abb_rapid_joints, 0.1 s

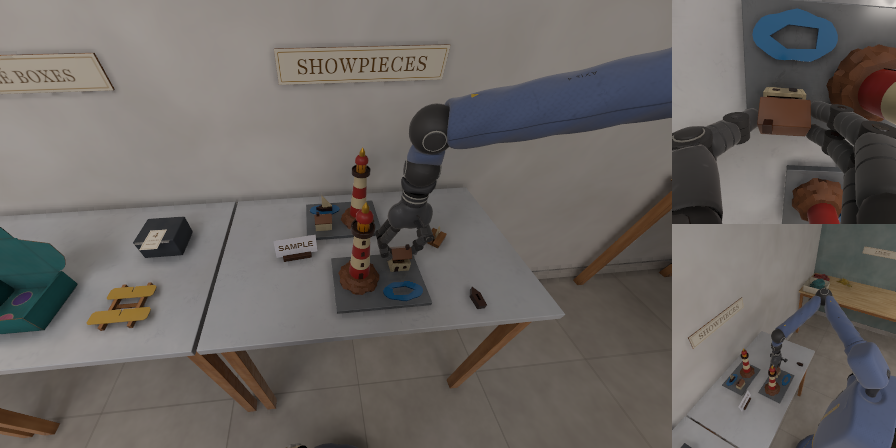R joints 111 37 -117 122 -69 7 74, 633 -160 84, -1 0 -100, -15 99 1, 54, tips 0 -38 177, 15 38 178, -15 38 178. Torso joints 631. Base. Camera 139 -1 651, 72 4 -69, 5 -100 0
MoveAbsJ [111.0,36.7,-117.1,122.1,-69.4,7.5,74.1], vmax, fine, tool0;
g_MoveTo 53.6;
Set_thumb [0.0,-38.5,176.9];
Set_index [15.2,37.8,177.9];
Set_middle [-15.2,37.6,178.1];
Set_torso [631.2];
Set_base [0.0,0.0,0.0];

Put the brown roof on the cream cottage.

MoveAbsJ [110.7,36.9,-117.1,122.6,-69.3,6.9,74.4], vmax, fine, tool0;
g_MoveTo 39.2;
Set_thumb [0.0,-32.0,175.9];
Set_index [15.2,32.4,177.2];
Set_middle [-15.2,32.2,177.4];
Set_base [0.0,-0.1,0.0];
